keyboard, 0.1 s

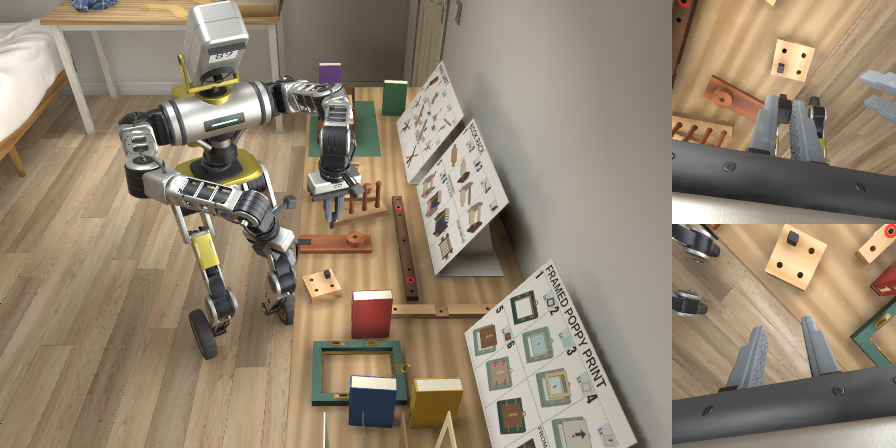R -125 875 910, 23 93 27, 85 -6 -52, 34. L -6 785 960, -2 100 5, -94 0 -35, 13. Base. Camera 1068, 0 65 76, 100 0 0

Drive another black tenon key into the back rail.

L> x13 B -8 0 1.0
